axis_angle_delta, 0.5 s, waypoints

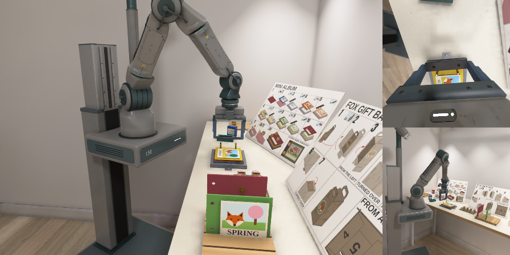R 409 153 72, -1 0 -100, 91 41 -1, 99. Base. Camera 791 -773 370, -50 83 -26, 86 52 0

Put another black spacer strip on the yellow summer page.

position: 1.0 -2.2 -0.1; rotation: -0.90 -0.39 -0.19 4.7; gripper: 9.0
base: 0.0 0.0 0.0
